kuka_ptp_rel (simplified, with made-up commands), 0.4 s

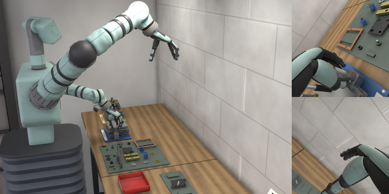R joints 130 79 -96 89 -106 95 -172, 484 -283 1464, 0 0 -100, 100 0 0, 81, tips 13 -10 103, 18 89 104, 3 90 105. L joints 3 64 -29 123 53 -62 50, 361 288 965, -2 -1 -100, -96 29 1, 26, tips 13 -20 104, 20 -59 105, 6 -59 105. Torso joints 405. Base. Camera 86 -1639 1756, 22 93 -30, 97 -24 -3

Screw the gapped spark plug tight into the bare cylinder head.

R: PTP_REL {A1 -0.18, A2 -0.03, A3 -0.01, A4 -0.06, A5 0.04, A6 -0.17, A7 0.02}
L: PTP_REL {A1 -0.43, A2 -27.09, A3 5.48, A4 1.25, A5 -10.99, A6 -51.89, A7 50.56}
